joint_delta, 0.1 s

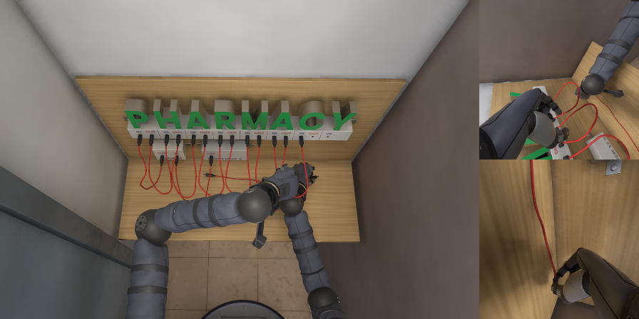R joints 27 2 -19 89 -28 -72 -16, 651 -221 33, 23 -68 -70, 95 32 0, 2, tips 14 34 124, 16 56 127, 6 45 63, -10 43 56, -22 41 51. L joints 82 6 -53 101 52 -96 -19, 531 -67 334, 60 22 -77, -15 97 16, 16, tips 15 -25 124, 15 -68 125, 7 -44 74, -10 -40 66, -21 -39 60. Torso joints 701. Base. Camera 190 21 1287, 39 1 -92, 2 -100 0

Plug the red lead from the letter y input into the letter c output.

R497518502512524502492498t501510497i502490496m500500500r500500500l501500501 L509510466525495514549499t500500500i500500500m500500500r500500499l500500500 B500500500
